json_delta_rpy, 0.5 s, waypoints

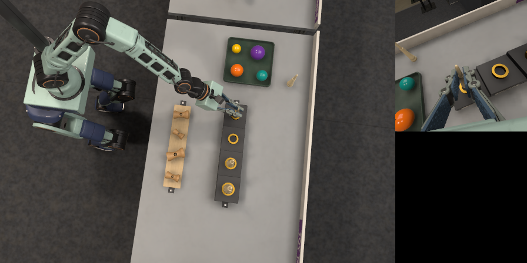R 714 -30 111, 75 -12 -65, -16 -99 0, 11. Base. Camera 609 -371 1499, -3 17 -98, 99 13 0

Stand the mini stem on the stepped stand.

{"arm": {"position": {"x": -0.2, "y": 1.5, "z": -2.9}, "rotation": {"roll": 0.0, "pitch": 0.0, "yaw": 0.1}, "grip": 0.00}, "base": {"forward": 0.0, "left": -0.1, "turn_left": 0.0}}
